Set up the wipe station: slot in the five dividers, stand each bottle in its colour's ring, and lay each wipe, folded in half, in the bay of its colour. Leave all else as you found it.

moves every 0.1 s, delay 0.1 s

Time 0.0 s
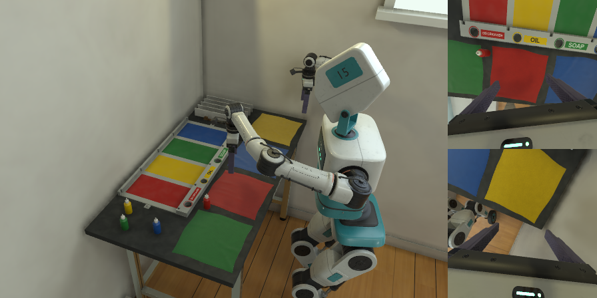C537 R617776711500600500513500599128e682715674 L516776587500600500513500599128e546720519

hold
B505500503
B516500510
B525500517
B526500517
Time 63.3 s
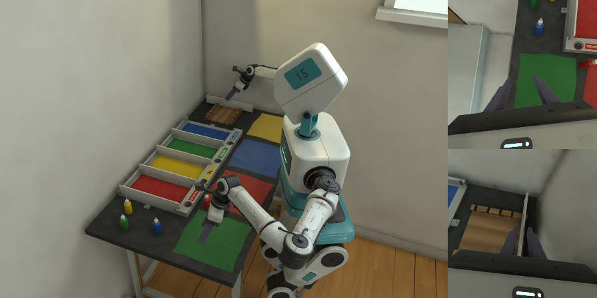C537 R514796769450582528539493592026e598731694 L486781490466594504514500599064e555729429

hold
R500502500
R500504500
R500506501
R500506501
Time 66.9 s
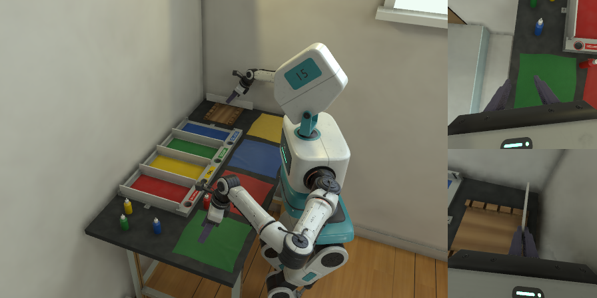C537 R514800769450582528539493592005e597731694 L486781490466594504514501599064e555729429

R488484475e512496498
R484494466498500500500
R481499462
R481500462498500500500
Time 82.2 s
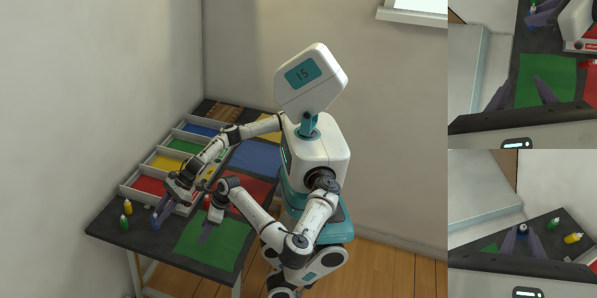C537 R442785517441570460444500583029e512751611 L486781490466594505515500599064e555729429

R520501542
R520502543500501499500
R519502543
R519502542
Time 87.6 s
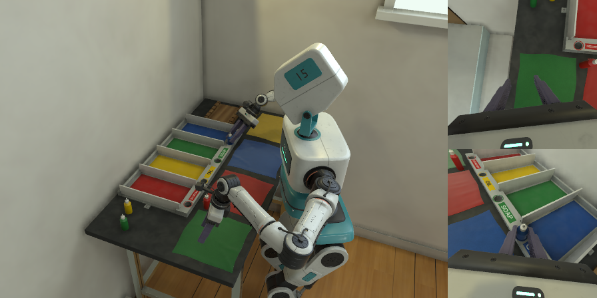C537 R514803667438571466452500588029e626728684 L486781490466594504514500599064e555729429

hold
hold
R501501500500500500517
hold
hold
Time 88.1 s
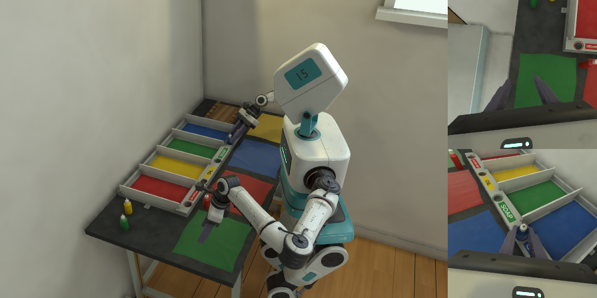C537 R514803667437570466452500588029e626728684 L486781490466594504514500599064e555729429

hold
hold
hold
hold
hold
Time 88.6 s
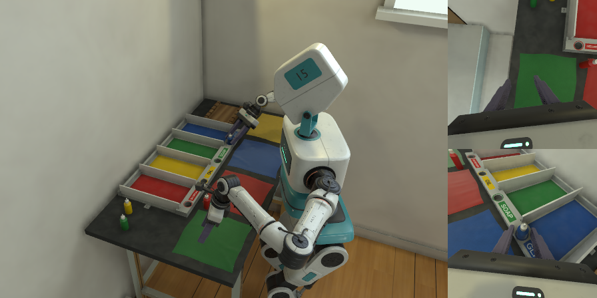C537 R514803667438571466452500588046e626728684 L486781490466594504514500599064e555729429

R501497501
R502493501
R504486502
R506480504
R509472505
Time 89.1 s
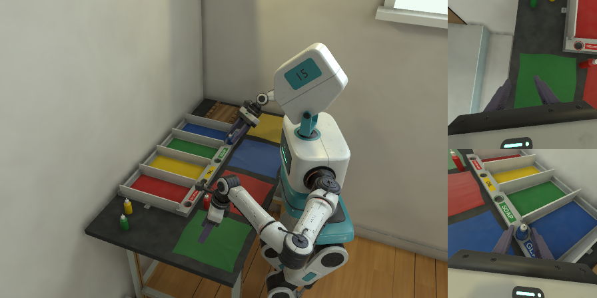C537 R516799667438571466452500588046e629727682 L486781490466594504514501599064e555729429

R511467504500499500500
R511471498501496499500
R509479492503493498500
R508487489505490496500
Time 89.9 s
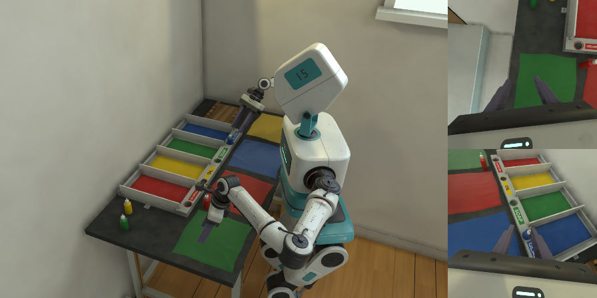C537 R523783662452579462433495574046e630723681 L486781490466594504514501599064e555729429

R506498483507486495500
R506498484507486495500
R506498484506486495500
R506498484506486495500
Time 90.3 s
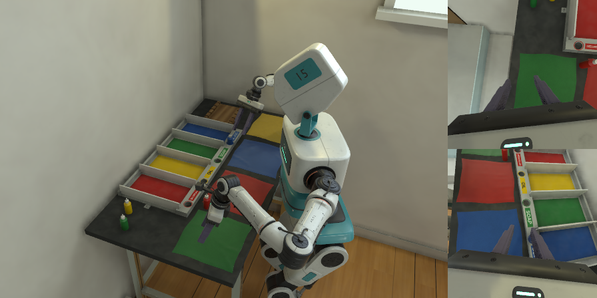C537 R526781655467586462418493558046e623722685 L486781490466594504514501599064e555729429

R506497484507486496500
R507497484507486496500
R507497484507486495500
R506497484506486495500
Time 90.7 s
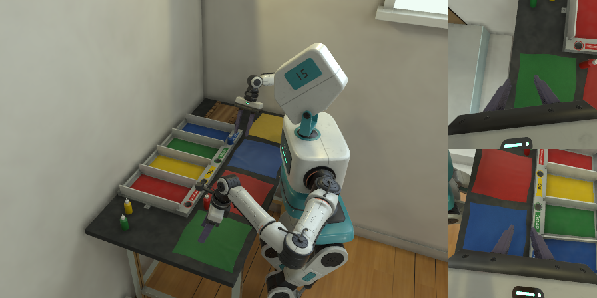C537 R529780647483593467407495535046e613723689 L486781490466594504514501599064e555729429

R505498485506486495500
R505498488506488496500
R504498490504491497500
R503498493502494498500
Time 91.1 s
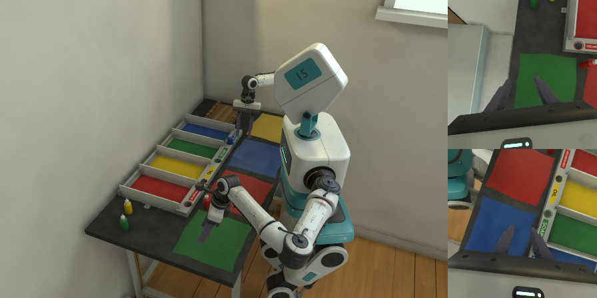C537 R531779641494596473402499518046e602726693 L486781490466594504514501599064e555729429

R502499496502497499500
R501500498501499499500
hold
hold
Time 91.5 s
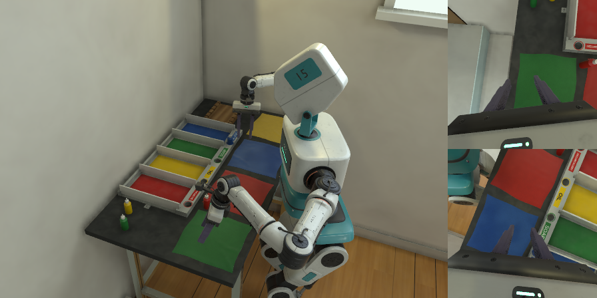C537 R532779640496597474401500515046e599727693 L486781490466594504514501599064e555729429

B500500496
B500500485
B500500470
R500500501 L500500501 B500500456
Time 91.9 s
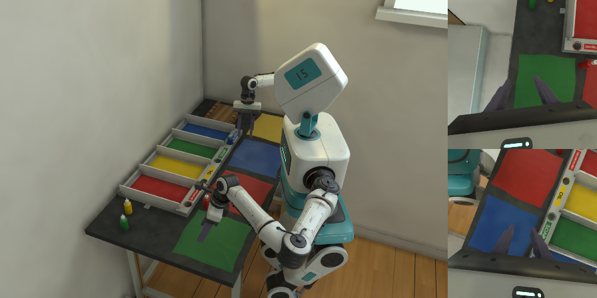C537 R536779643495597475402500519046e605727693 L483781495466594506519500598064e549729431

L500500502 B500500444
R501500501 B500500436
B500500432
L499500500 B500500432
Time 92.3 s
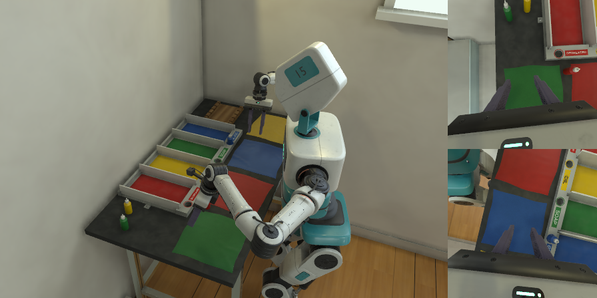C537 R554779654490597476407500538046e632726690 L473781520468594512537500593064e526729444

B500500435
L500500500 B500500442
B500500454
B500500468
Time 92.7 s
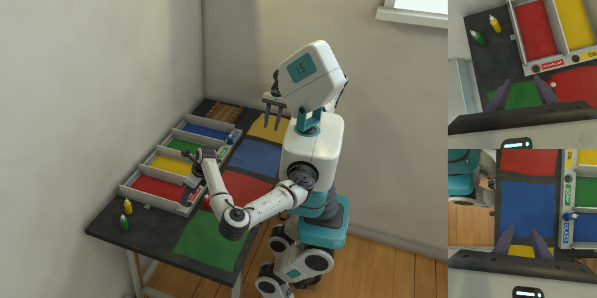C537 R572779662486596478416500554046e655726683 L468781543471594518553501585064e507729460

R499500500 L500500499 B500500483
hold
R499500499 L500500498
hold
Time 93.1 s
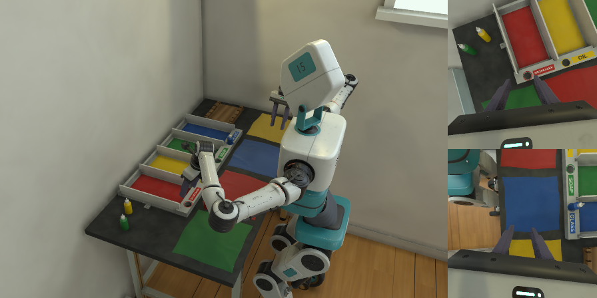C537 R574779662485597478417500556046e658726682 L468781547471594518556501583064e504729462

R500500500
hold
hold
hold
L503501501500499500500
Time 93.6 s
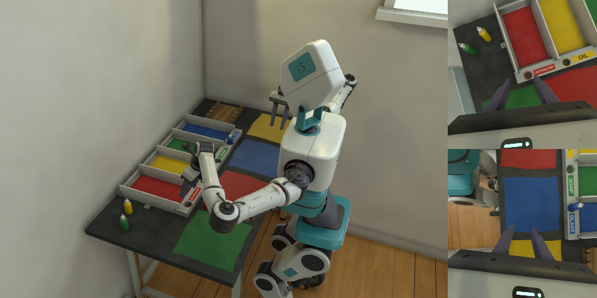C537 R574779662485597479417500556046e658726682 L468781547471594519556500583064e505729462

L507502502500498500497
L512503504500497500500
L518505506500496500500
L523506508500495500500
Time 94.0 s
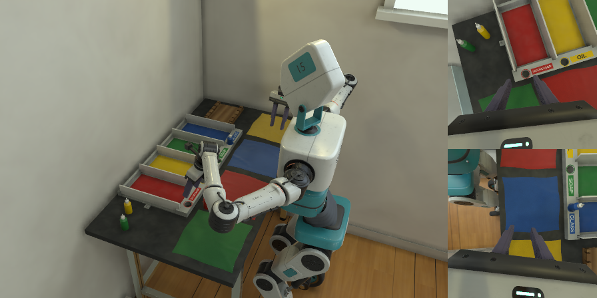C537 R574779662485597479417500556046e658726682 L473783548470594517552501586061e504729463

L525507509500494500495
L526508509500494499500
L525509508500494499500
L522514508500494500500
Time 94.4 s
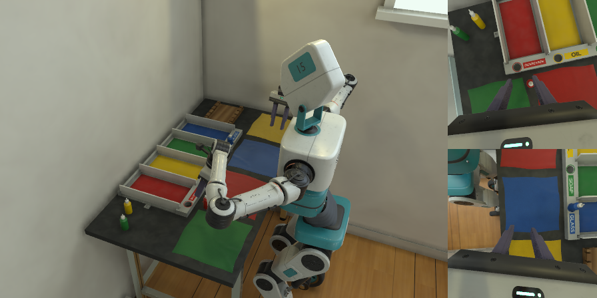C537 R574779662485597479417500556046e658726682 L485786552469594515543500590056e501729468

L517520508500495500500
L508524506
L500526504501500499497
L496525503501500499497
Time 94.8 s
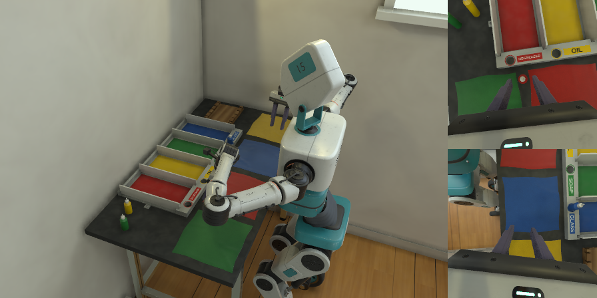C537 R574779662485597479417500556046e658726682 L489796555469594513539500592056e498733472

L495521502500500500500
L497516501e499505503
L498513501e499503501
L498509501e500502500
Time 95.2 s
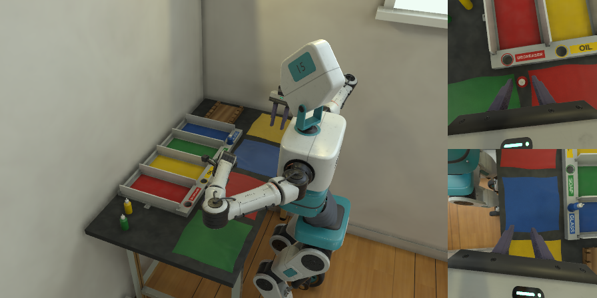C537 R574779662485597479417500556046e658726682 L487804556469594513539500592053e498736472

L498505500
hold
L500500500
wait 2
L500500500500500500496
hold
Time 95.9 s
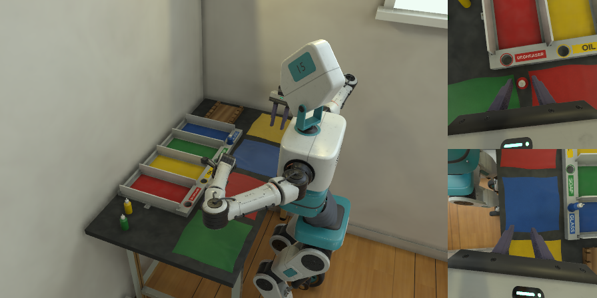C537 R574779662485597479417500556046e658726682 L487805556468594513539500592053e498736472

hold
L500500500500500500496
hold
L500500500500500500496
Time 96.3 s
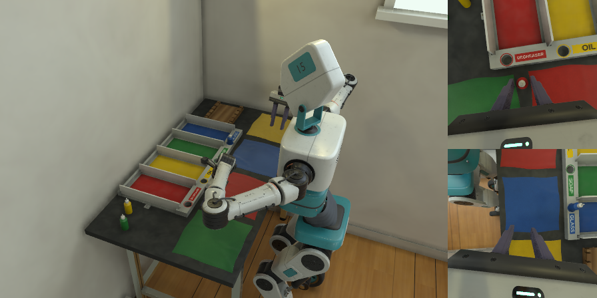C537 R574779662485597479417500556046e658726682 L487805556468594513539500592045e498736472

hold
L500500500500500500496
hold
L500500500500500500496
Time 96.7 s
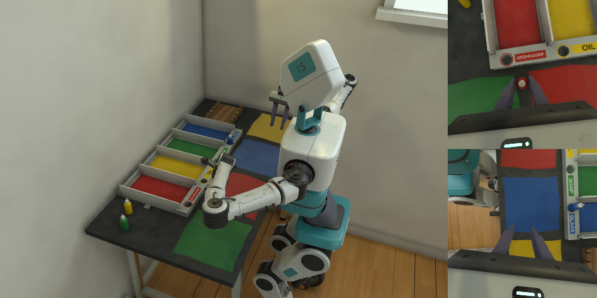C537 R574779662485597479417500556046e658726682 L487805556468594513539500592033e498736472

hold
L500500500500500500496
hold
L500500500500500500496
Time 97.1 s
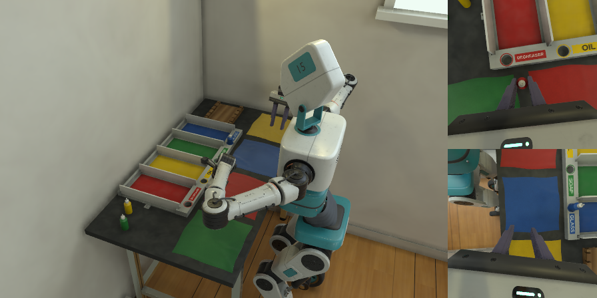C537 R574779662485597479417500556046e658726682 L487805556468594513539500592029e498736472

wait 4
L500498500
L500496500
L500492500
L500487500
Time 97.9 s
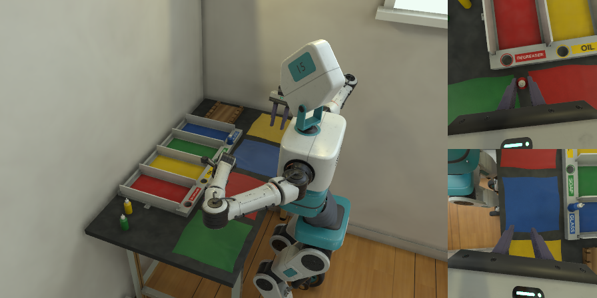C537 R574779662485597479417500556046e658726682 L487804556469594514539500592029e498735472

L500483500
L498480500
L492480499
L485484499
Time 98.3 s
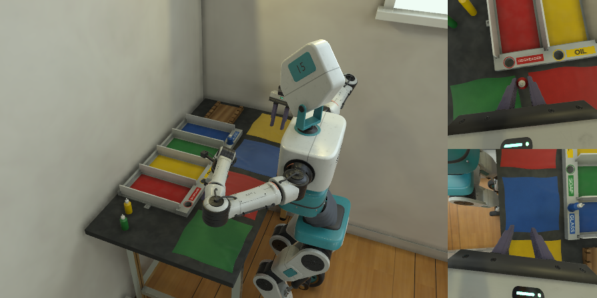C537 R574779662485597479417500556046e658726682 L484794555469594513539500592029e498732472

L478491498
L475497498
L474499498
L474500497
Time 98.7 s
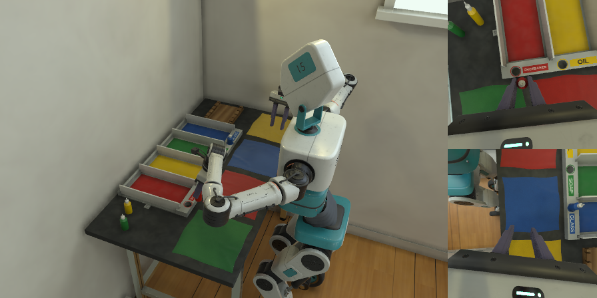C537 R574779662485597479417500556046e658726682 L475793555469594513539500592029e499732471

L477502498
L481504499
L489507499
L496509499
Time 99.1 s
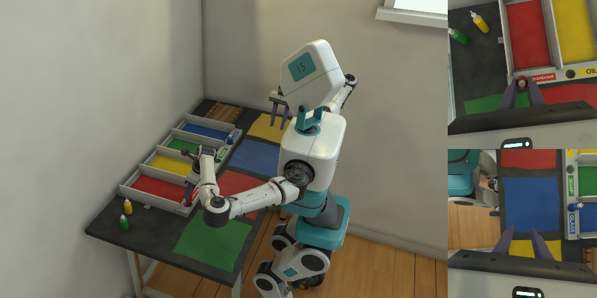C537 R574779662485597479417500556046e658726682 L467795554469594513539500592029e499733471

L499507500
L499504500
L500502500
hold
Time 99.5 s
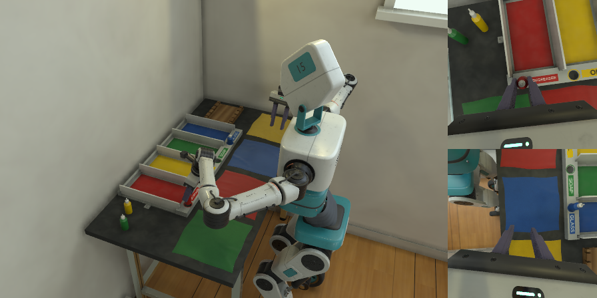C537 R574779662485597479417500556046e658726682 L466797554468594513539500592029e499734471

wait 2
L500501500
L500503500
L500504500
L500504500
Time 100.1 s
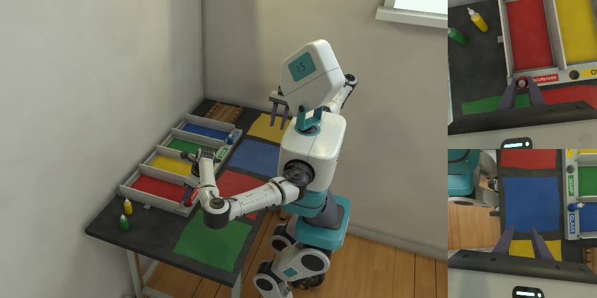C537 R574779662485597479417500556046e658726682 L466798554469594513539500592029e499734471

L500504500
L500504500
L500504500
L500505500
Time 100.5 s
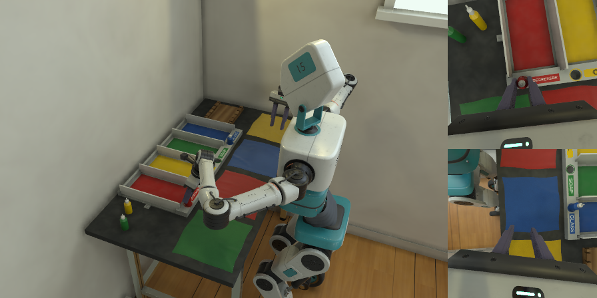C537 R574779662485597479417500556046e658726682 L466800554468594513539500592029e499735471

L500505500
L500505500
L500505500
L500506500
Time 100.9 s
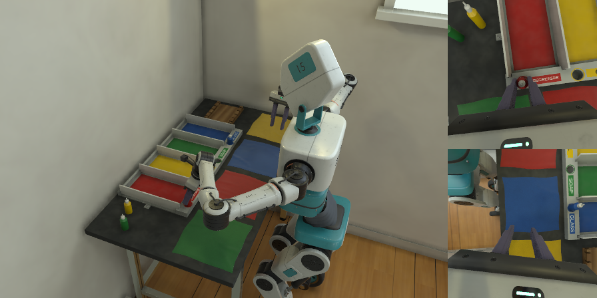C537 R574779662485597479417500556046e658726682 L466802554469594513539500592029e499736471

L500506500
L500504500
hold
hold
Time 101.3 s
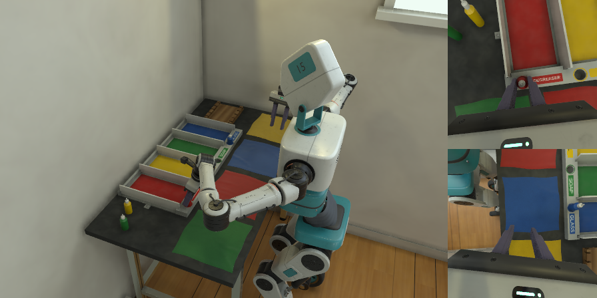C537 R574779662485597479417500556046e658726682 L466804554468594513539500592029e499737471

L500501500500500500514
hold
hold
hold
hold
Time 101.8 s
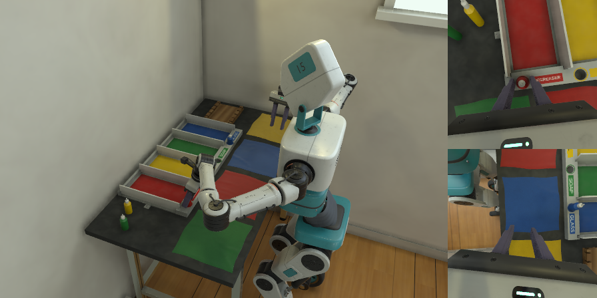C537 R574779662485597479417500556046e658726682 L466804554468594513539500592043e499737471

hold
L500496500e500495500
Re500500500 L501490500
L502482499
L502475499
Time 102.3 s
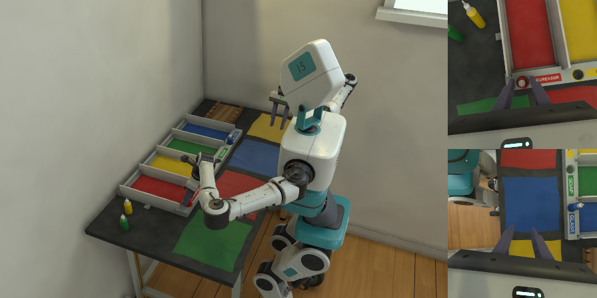C537 R574779662485597479417500556046e658726682 L467800554468594513539500592043e499735471

L503468499
L502465498
L496467496500498501500
L488473493500495501503e502486499
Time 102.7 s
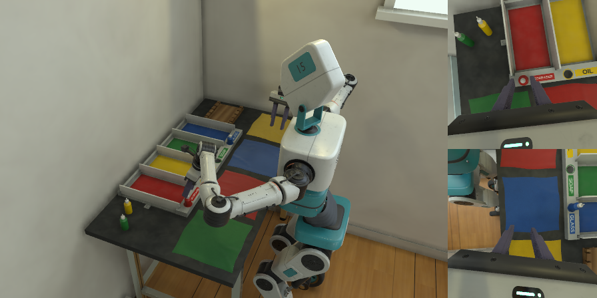C537 R574779662485597479417500556046e658726682 L466784553467593513537500593043e499730470

L478485488500491503500
L469495484500487505504
L465501483500485505500
L464502483500485505500
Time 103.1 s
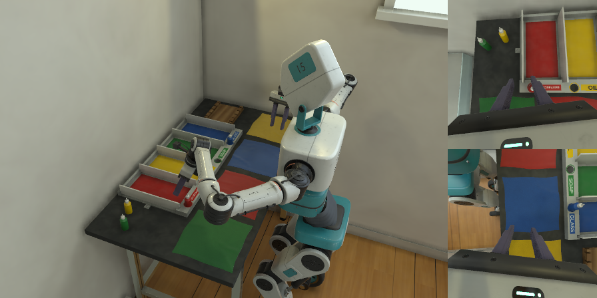C537 R574779662485597479417500556046e658727682 L452782546460591506518502598047e500728470

L464501482500486505500
L465501482500486505504
L465502482500486506500
L465502482500486506500
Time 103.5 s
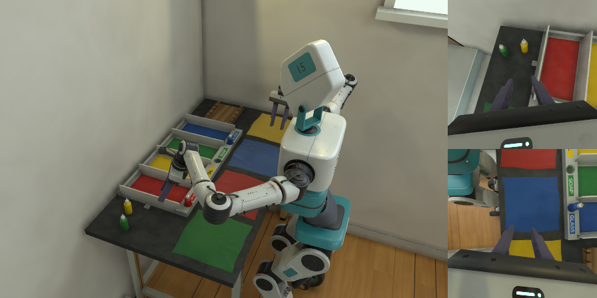C537 R574779662485597479417500556046e658727682 L438782539453588498499502600051e499729471

L465501482500486506500
L465501483501487505503
L465504484501488505500
L466507485500491504500
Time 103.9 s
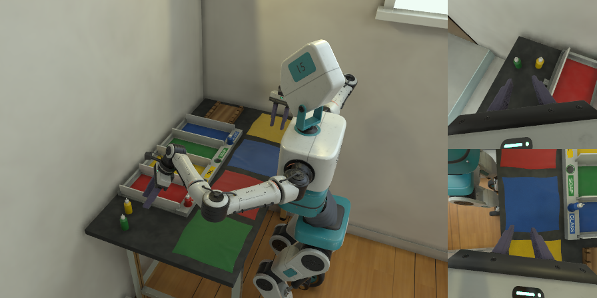C537 R574779662485597479417500556046e658727682 L421784531448585488477500597054e497730475

L467512487500495502500
L469516491
L473523493
L478528495
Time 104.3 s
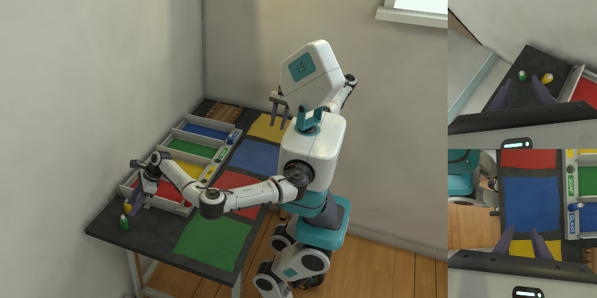C537 R574779662485597479417500556046e658727682 L409791527448584486474500596054e494733481

L484528496
L489525497
L492521498
L494516499
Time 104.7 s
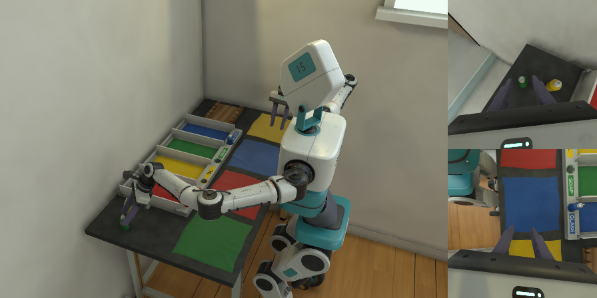C537 R574779662485597479417500556046e658727682 L403802525448584486474500597054e493738484

L496510499
L498506499
L499503500
hold
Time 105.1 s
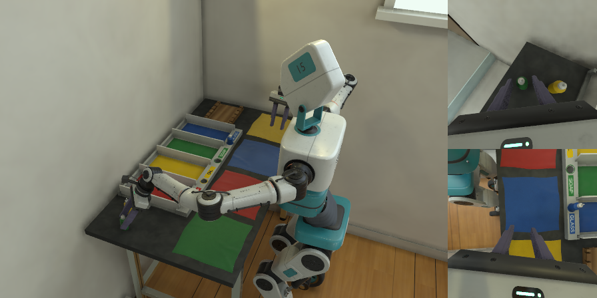C537 R574779662485597479417500556046e658727682 L402805525448584486474500597054e493740485

hold
hold
L500500500500500500496
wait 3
L500500500500500500496
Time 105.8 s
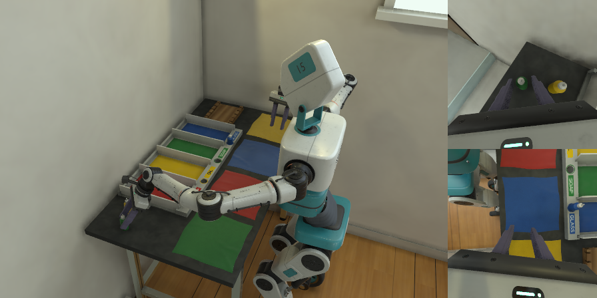C537 R574779662485597479417500556046e658727682 L402805525448584486474500597050e493740485

hold
L500500500500500500496
hold
L500500500500500500496
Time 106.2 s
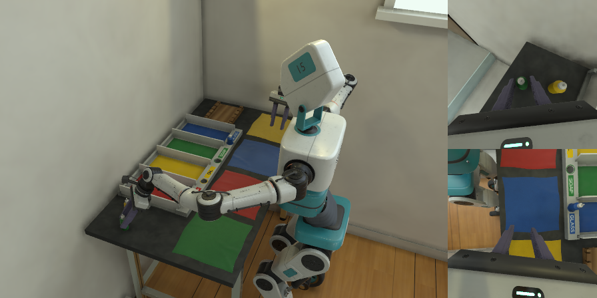C537 R574779662485597479417500556046e658727682 L402805525448584486474500597042e493740485

hold
L500500500500500500496
hold
L500500500500500500496
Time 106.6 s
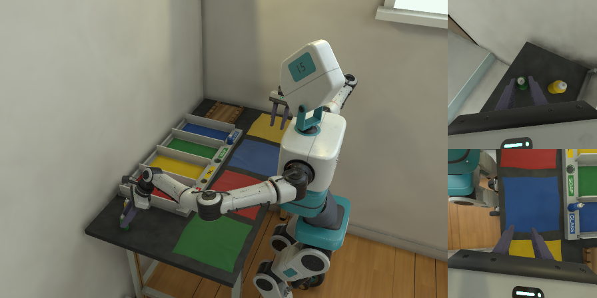C537 R574779662485597479417500556046e658727682 L402805525448584486474500597034e493740485

hold
L500500500500500500496
hold
L500500500500500500496
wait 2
L500497500
L500492500
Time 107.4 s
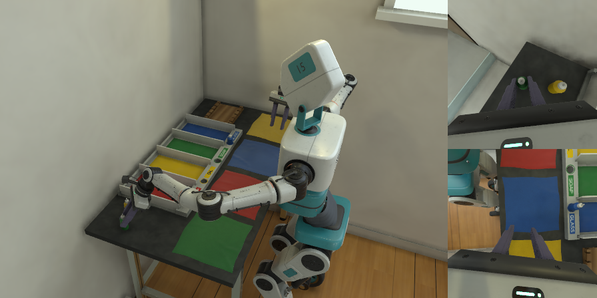C537 R574779662485597479417500556046e658727682 L402805525448584486474500597029e493739485

L500485500
L500480500
L500473500
L501467501
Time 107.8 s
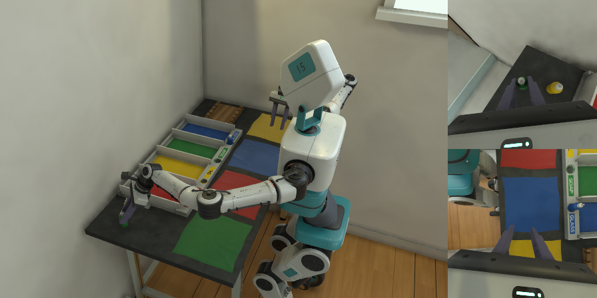C537 R574779662485597479417500556046e658727682 L402798525448584486474500597029e493736484

L506466507499501500500
L513470514499503500500
L520482523500506500500
L526495529500507500500e502493496
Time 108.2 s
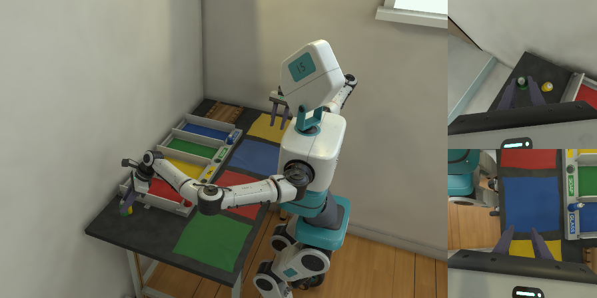C537 R574779663485597479417500556046e658727682 L408784531447584489479500598029e494731483

L528500533500507500500
L529500534500508499500
L529500533500508499500
L528500533500508500500
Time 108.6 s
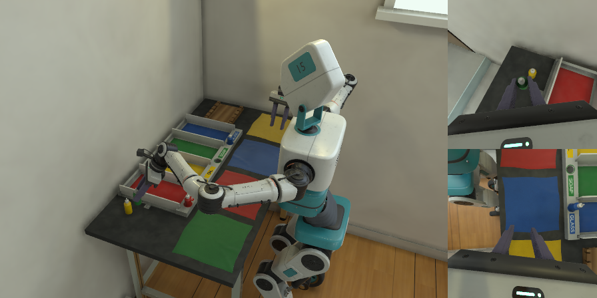C537 R574779662485597479417500556046e658726682 L419784544446584494490500599029e494729483

L529501533500508500500
L529501533500507499500
L529500533501507499500
L529500533501508499500
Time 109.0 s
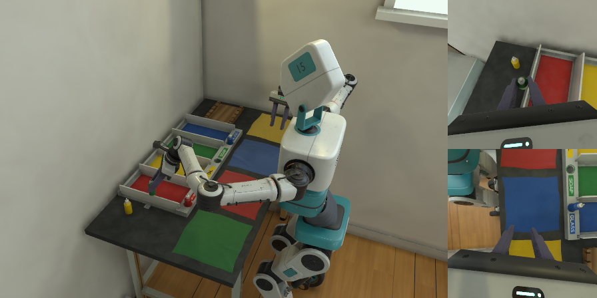C537 R574779662485597479417500556046e658726682 L434784560445584501502500600029e493729487

L529500532500508500500
L529500533500508500500
L529500533500508500500
L529500533500508499500
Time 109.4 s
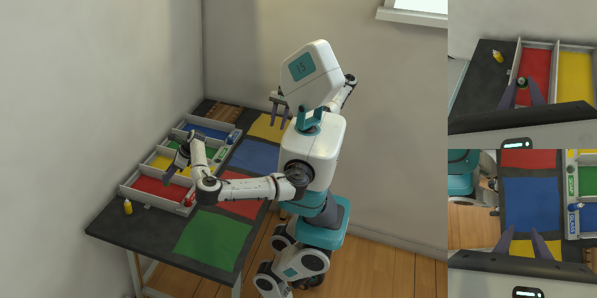C537 R574779662485597479417500556046e658726682 L445784573446584507513500599029e491729494

L528500533500508499500
L529500533500508500500
L529500532500508500500
L529500532500508500500
